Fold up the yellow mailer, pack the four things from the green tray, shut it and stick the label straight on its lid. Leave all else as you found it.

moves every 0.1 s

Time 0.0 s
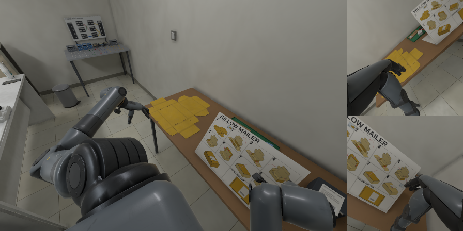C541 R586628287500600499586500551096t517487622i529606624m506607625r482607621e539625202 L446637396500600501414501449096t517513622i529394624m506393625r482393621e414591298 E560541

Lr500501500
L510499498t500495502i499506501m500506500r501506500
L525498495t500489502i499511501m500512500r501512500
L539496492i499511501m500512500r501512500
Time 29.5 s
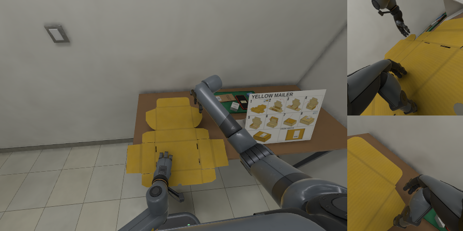C548 R537643394502599484492516598073t517502623i528591625m506592625r483591621e567604295 L491671314498593537489537408079t516501623i528406625m506405624r483406621e422620216 E493549

R501534493
R502526485
R502516478 Lt501497501
R502507476
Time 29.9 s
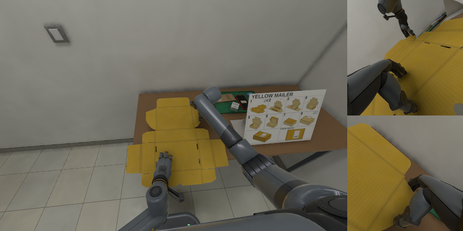C548 R537652387502599485492515598075t517502623i528594624m506592625r483591621e569609288 L491671314498593537489537408079t516501623i528406625m506406624r483406621e422620216 E493549

R502502482 L499505503496500500500m500500501
R498503490 L498504505489499499500t502496501
Ri499493501 L498504506484499499500t503495501
R496504498i499492502 L498505506483499499500m500497502
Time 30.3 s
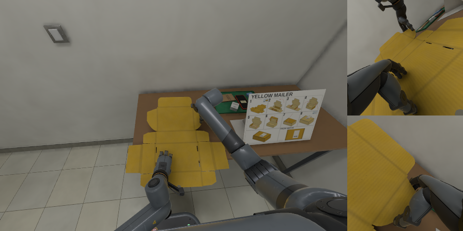C548 R538652383501599485493515599075t517502623i528595624m506592625r483591621e570611284 L491670315498597523489523403080t515503623i528406625m506408624r483406621e424621217 E493549

Ri499491502 L498506505482499500500t504493501
Ri499492502 L498507505482500500500m500495502
Ri499493501 L498509504482500500500t504493501
Ri499494501 L498510504481499500500t503493501m500494501
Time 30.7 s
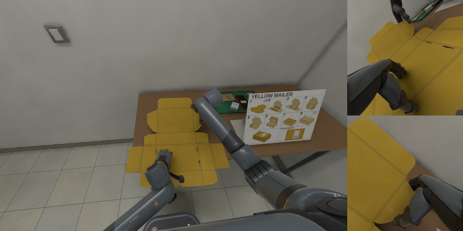C548 R538652383501599484493516598072t517502623i527590625m506592625r483591621e570611284 L491669316499600501489501401076t518500624i528406625m506409624r483406621e427623225 E493549

L498511502484499500500t502493501e506502519
Ri500497500 Lt499500500m500492502
Lt498504499m500490502
Ri500498500 L498514498494501501500m500489502
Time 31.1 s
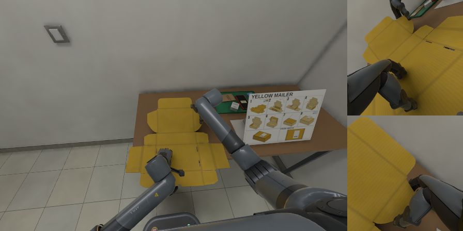C548 R538652383502599484493516598072t517502623i527589625m506592625r483591621e570611284 L492668317499600494490494401074t518498624i528406625m506410624r483406621e428623229 E493549

R499501500i500499500 L498514498
Ri500499500 Li500501500m500488502
R499496498499498500500i500499500 Lm500487502
R500486493498497500500i500499500 Lm500486502
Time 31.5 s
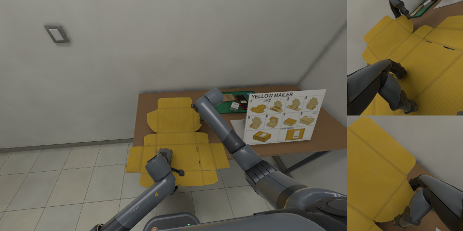C548 R538651382502599484492517598073t517502623i528590625m506592625r483591621e571611284 L492668317499600494490494401076t517500623i528406625m506410624r483406621e428623229 E493549

R500476487498496500500i500499500 Lm500485502
R501468480498495500500 Lm500484501
R503466474498493499500
R506468468497490499500i500499500e519500488 Lm500483501
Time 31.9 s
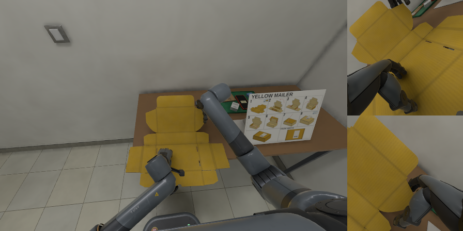C548 R539637372504598482484519597072t517502623i528590625m506592625r483591621e575612280 L492668317499600494490494401077t517500623i528405624m506409624r483406621e428623229 E493549

R508472464497487499500i500500501 Lm500482501
R509478460496483500500i500501500
R510485457496481500500 Lm500481501
R511492457496481499500i500499500
